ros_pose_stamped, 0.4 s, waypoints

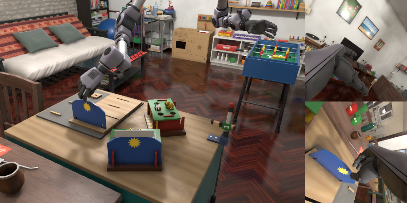R 353 -694 947, -36 -32 -87, 65 -76 1, 17, tips 15 31 124, 22 63 125, 5 63 125, -11 40 66, -27 38 60. L 431 186 1213, 83 -52 -18, -55 -81 -21, 96, tips 15 12 123, 26 -105 124, 5 -106 125, -16 -106 122, -40 -102 103. Base. Camera 1382 -787 1443, -82 33 -46, 37 93 2
right_pose: {position: {x: 0.3533, y: -0.6938, z: 0.9471}, orientation: {x: 0.908, y: 0.337, z: -0.234, w: 0.090}}
right_gripper: {position: 0.0173}
right_thumb: {thumb_x: 0.0150, thumb_y: 0.0307, thumb_z: 0.1242}
right_index: {index_x: 0.0219, index_y: 0.0631, index_z: 0.1253}
right_middle: {middle_x: 0.0050, middle_y: 0.0628, middle_z: 0.1252}
right_ring: {ring_x: -0.0113, ring_y: 0.0401, ring_z: 0.0660}
right_little: {little_x: -0.0270, little_y: 0.0376, little_z: 0.0599}
left_pose: {position: {x: 0.4312, y: 0.1857, z: 1.2131}, orientation: {x: 0.712, y: -0.289, z: 0.630, w: 0.109}}
left_gripper: {position: 0.0960}
left_thumb: {thumb_x: 0.0150, thumb_y: 0.0120, thumb_z: 0.1231}
left_index: {index_x: 0.0259, index_y: -0.1054, index_z: 0.1244}
left_middle: {middle_x: 0.0050, middle_y: -0.1062, middle_z: 0.1253}
left_ring: {ring_x: -0.0161, ring_y: -0.1064, ring_z: 0.1217}
left_little: {little_x: -0.0397, little_y: -0.1020, little_z: 0.1032}
base: {forward: 0.0000, left: 0.0000, turn_left: 0.000}

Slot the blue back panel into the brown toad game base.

right_pose: {position: {x: 0.3528, y: -0.6940, z: 0.9062}, orientation: {x: 0.907, y: 0.337, z: -0.234, w: 0.091}}
right_gripper: {position: 0.0172}
right_thumb: {thumb_x: 0.0149, thumb_y: 0.0303, thumb_z: 0.1246}
right_index: {index_x: 0.0222, index_y: 0.0635, index_z: 0.1254}
right_middle: {middle_x: 0.0050, middle_y: 0.0622, middle_z: 0.1250}
right_ring: {ring_x: -0.0113, ring_y: 0.0401, ring_z: 0.0664}
right_little: {little_x: -0.0271, little_y: 0.0369, little_z: 0.0595}
left_pose: {position: {x: 0.4311, y: 0.1858, z: 1.2131}, orientation: {x: 0.712, y: -0.289, z: 0.630, w: 0.109}}
left_thumb: {thumb_x: 0.0150, thumb_y: 0.0119, thumb_z: 0.1231}
base: {forward: -0.0003, left: 0.0000, turn_left: 0.000}
